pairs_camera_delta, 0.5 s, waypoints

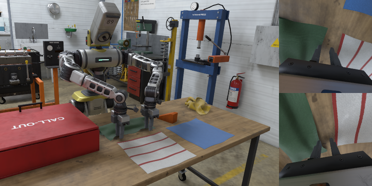R -104 217 1179, -5 96 28, 57 26 -78, 28. L 51 193 1286, -5 96 28, 57 26 -78, 28. Base. Camera 573, 5 -96 -28

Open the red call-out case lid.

R: position x=-4 y=-94 z=-27 rotation rx=-0.2 ry=+0.1 rz=-0.1 | L: position x=+7 y=-89 z=-13 rotation rx=-0.1 ry=+0.0 rz=-0.1 | base forward=+0 left=+0 turn_left=+0.0
